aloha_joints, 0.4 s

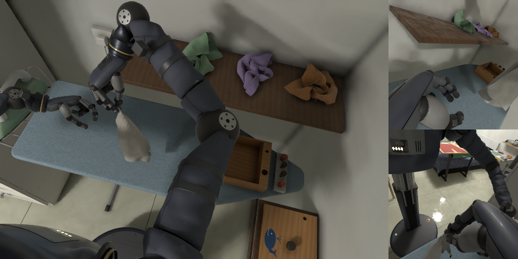R joints 84 12 -69 71 122 -108 -51, 444 -10 1247, -30 -23 -93, -62 79 0, 0, tips 13 42 124, 22 48 125, 6 51 128, -10 43 56, -22 42 51. L joints 37 55 -59 92 128 -40 -12, 483 143 1038, -36 -77 -53, -91 42 0, 25, tips 15 -27 124, 24 -67 125, 7 -67 126, -10 -41 66, -21 -40 60. Torso joints 868. Base. Camera 120 -253 1833, 47 5 -88, 22 -97 7
[0.637, 0.964, -1.021, 1.606, 2.239, -0.706, -0.206, 0.26, 0.015, -0.027, 0.124, 0.024, -0.067, 0.125, 0.007, -0.067, 0.126, -0.010, -0.041, 0.066, -0.021, -0.040, 0.060, 1.462, 0.211, -1.209, 1.246, 2.127, -1.877, -0.888, 0.00, 0.013, 0.042, 0.124, 0.022, 0.048, 0.125, 0.006, 0.051, 0.128, -0.010, 0.043, 0.056, -0.022, 0.042, 0.051, 0.868, 0.000, 0.000, 0.000]

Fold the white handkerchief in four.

[0.640, 0.961, -1.021, 1.601, 2.239, -0.711, -0.207, 0.26, 0.015, -0.027, 0.124, 0.024, -0.067, 0.125, 0.007, -0.067, 0.126, -0.010, -0.040, 0.065, -0.021, -0.040, 0.059, 1.467, 0.202, -1.216, 1.238, 2.131, -1.889, -0.908, 0.00, 0.018, 0.067, 0.114, 0.020, 0.036, 0.120, 0.005, 0.035, 0.119, -0.010, 0.043, 0.055, -0.021, 0.041, 0.051, 0.868, 0.000, 0.000, 0.000]
